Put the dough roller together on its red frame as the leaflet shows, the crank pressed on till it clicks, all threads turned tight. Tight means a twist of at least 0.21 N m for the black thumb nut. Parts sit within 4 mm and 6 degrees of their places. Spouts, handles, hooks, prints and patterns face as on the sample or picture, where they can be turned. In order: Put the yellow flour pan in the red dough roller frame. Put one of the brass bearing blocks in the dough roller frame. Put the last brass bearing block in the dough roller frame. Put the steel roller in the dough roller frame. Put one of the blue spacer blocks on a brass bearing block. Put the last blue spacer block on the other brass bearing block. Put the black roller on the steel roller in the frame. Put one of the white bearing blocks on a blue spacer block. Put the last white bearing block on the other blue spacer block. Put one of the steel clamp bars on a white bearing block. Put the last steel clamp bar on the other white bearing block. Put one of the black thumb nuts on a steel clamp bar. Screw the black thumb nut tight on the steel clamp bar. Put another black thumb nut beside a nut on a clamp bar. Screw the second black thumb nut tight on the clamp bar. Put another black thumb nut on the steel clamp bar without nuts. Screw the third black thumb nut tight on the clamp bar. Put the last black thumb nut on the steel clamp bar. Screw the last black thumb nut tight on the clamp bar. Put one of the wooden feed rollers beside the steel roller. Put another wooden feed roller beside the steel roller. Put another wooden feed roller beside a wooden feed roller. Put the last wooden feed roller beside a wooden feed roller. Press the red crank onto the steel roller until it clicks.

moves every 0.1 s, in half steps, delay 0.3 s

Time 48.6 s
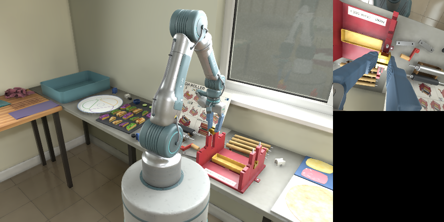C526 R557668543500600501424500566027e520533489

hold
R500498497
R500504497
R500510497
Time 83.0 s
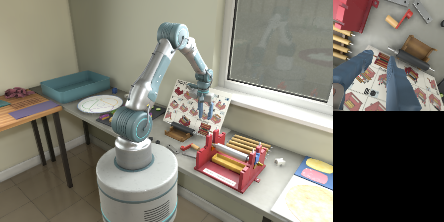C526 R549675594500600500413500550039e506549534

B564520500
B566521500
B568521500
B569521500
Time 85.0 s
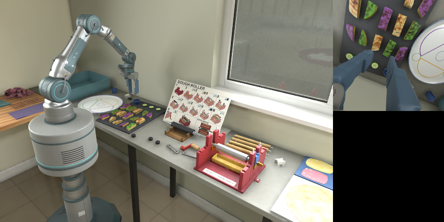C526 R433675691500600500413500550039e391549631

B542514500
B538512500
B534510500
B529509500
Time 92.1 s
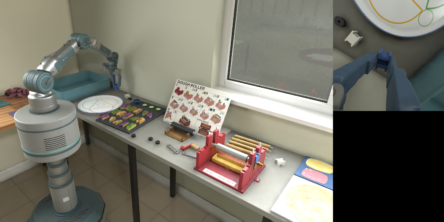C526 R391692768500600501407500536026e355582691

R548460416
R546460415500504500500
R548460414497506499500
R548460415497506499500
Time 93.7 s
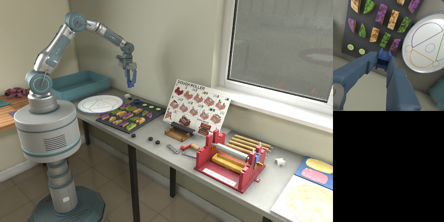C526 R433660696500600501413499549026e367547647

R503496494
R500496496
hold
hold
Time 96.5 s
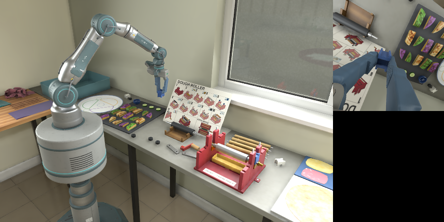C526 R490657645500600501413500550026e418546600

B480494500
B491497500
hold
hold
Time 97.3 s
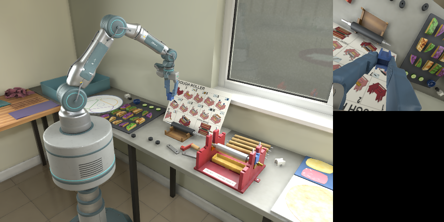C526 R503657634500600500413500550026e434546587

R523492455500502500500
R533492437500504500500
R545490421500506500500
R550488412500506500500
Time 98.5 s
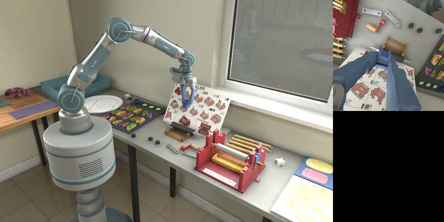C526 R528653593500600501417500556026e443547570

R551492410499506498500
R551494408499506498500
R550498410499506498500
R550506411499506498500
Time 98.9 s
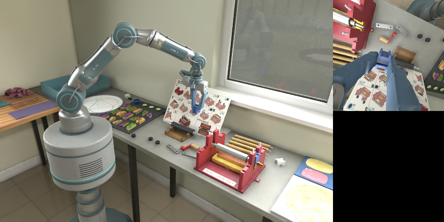C526 R539651575499600501419499559026e451552561

R545518421499506498500
R537530432499506498500
R527538451499504498500
R515538469
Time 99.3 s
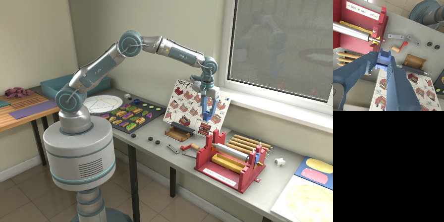C526 R552652552500600501422499563026e459560552

R507526486499502498500
R500512497
R496504501
R496502501
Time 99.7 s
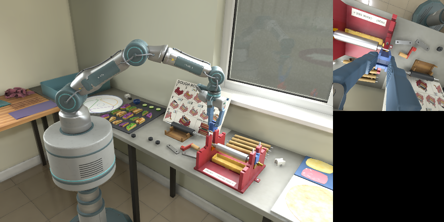C526 R558661543500600501424499565026e465569547

hold
hold
hold
hold
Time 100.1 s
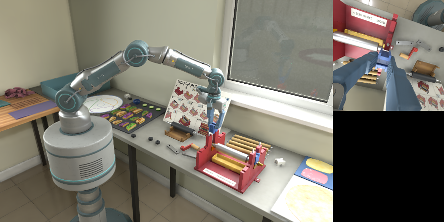C526 R558662542500600501424500565026e466570547

hold
R494496502
hold
hold
R498496501
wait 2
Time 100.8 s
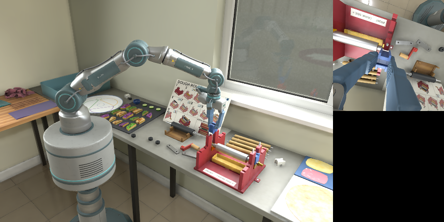C526 R557662543500600501424500565026e466569547

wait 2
R497500500
R497506500
R497512500
R496512501
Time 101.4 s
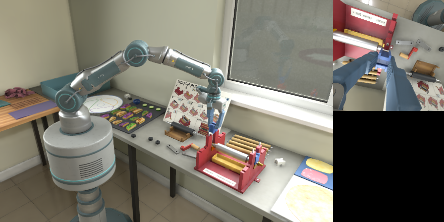C526 R558662543500600501424500565026e466570547

R496506501
hold
hold
R497502500
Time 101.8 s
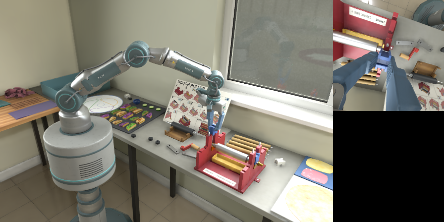C526 R557665543500600501424500565026e467570547

R497510500
R498524501
R498534501
R497542503
R496546501
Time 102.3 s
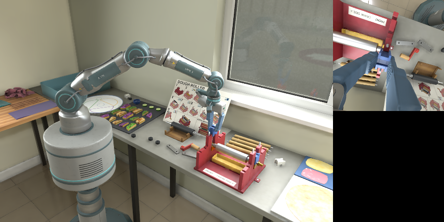C526 R557667543500600501424500565026e467571547

R497542500
R498530501
R498516501
R498506501500500500510
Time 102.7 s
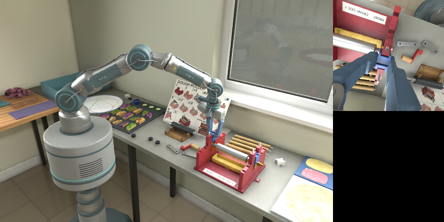C526 R557676543500600501424499565026e469575547

R497500503500500500507
R494498502
hold
hold
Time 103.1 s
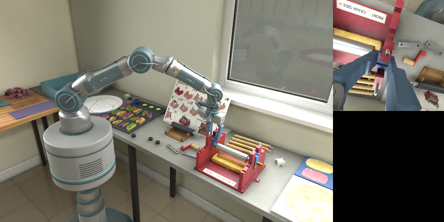C526 R558681543500600501424499565026e471577547

R497496500
hold
hold
hold
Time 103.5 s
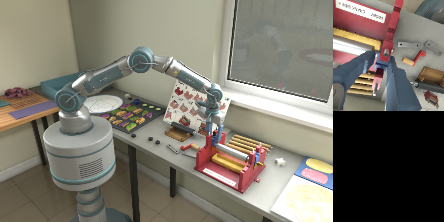C526 R557681543500600501424499565034e470577547

R497488500
R497476500
R498456501
R495438504
R492424512500506500500
R487418525500516500500
R481438544500528500500
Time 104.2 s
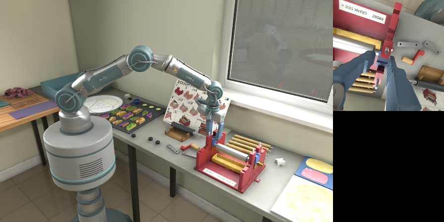C526 R557677543500600501424499565034e469575547

R474464562500538500514
R465496579499548501500
R463518587500554500500
R460534593500556500500
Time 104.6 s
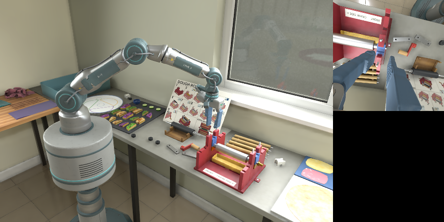C526 R555661548500600501433500574034e464567550

R461538592500558500500
R462540593500558500500
R461538591500558500500
R462538592500558500500
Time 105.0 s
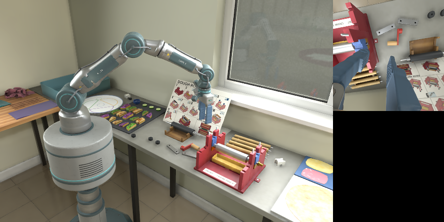C526 R548665567500600500466500594048e460562559

R462538591502558500500
R462540592502556500500
R463540589500556500500
R465544582500552500500
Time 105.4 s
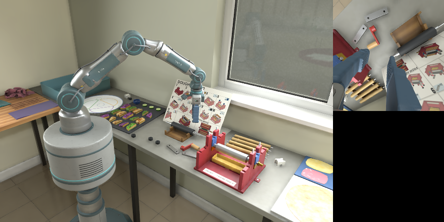C526 R540674587500600499509501600048e459562569

R470548572502546499500
R476548552502534499500
R484540534502522499500
R490526517500512500500
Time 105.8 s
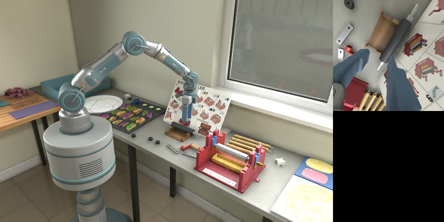C526 R532684607500600500549501587048e458565579

R497514505
R497506500
R497502500
hold
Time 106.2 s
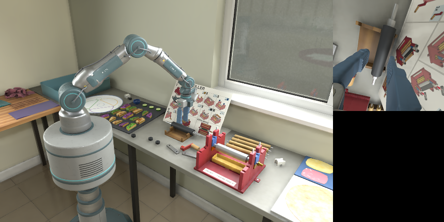C526 R529693615500600500564500576048e459570585

hold
hold
R499498498
R500498497
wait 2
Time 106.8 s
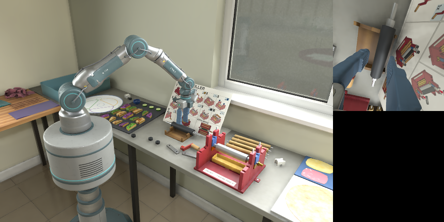C526 R529694615500600500564500576048e460570585

hold
R499502498
R499510498
R500518497
R500524497500502497500
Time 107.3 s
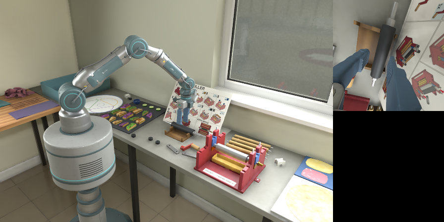C526 R529694615500600500564500576048e460570585

R500532497
R499536498
R500532497
R499522498
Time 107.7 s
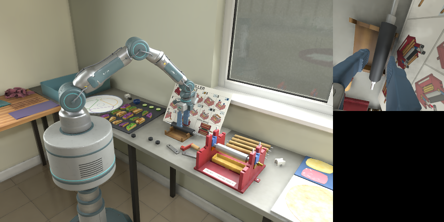C526 R529699615501600500565500576048e461573586

R499514498
R499508498500500500478
R497502497
R496498498
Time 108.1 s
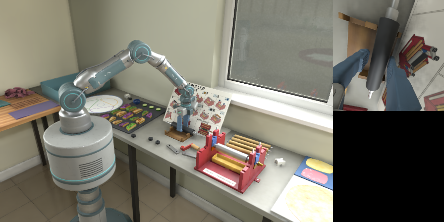C526 R530706614501600500565500576048e464577586

hold
hold
hold
hold
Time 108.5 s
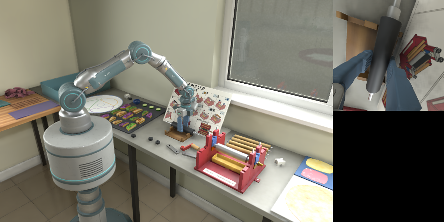C526 R529707614500600500565500576038e464578586

R496488498
R496478498
R499456498
R499434498
R499410498
R497398497
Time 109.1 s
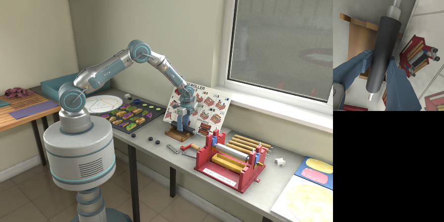C526 R529704614501600500565500576038e463576586

R495392494
R491394492
R489406491
R490422488
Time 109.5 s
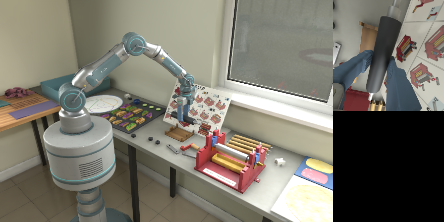C526 R529686614501600500565500576038e458567584

R491448489
R492470491
R493484495
R496488498
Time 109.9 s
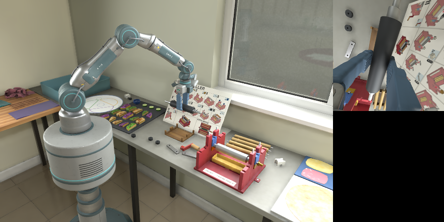C526 R527667612501600500565499576038e450556580

hold
hold
hold
B498499500
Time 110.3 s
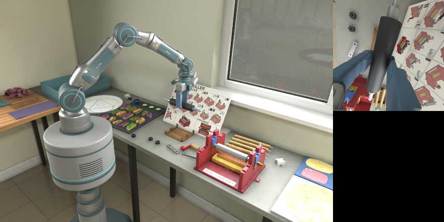C526 R527665611501600500565500576038e448554579

B491497500
B482494500
B473491500
B464488500
B456485500
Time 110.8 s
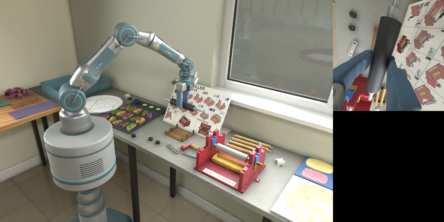C526 R528665610501600500565500576038e450554578

R499494496 B449483500
B444481500
B440480499
B437479499
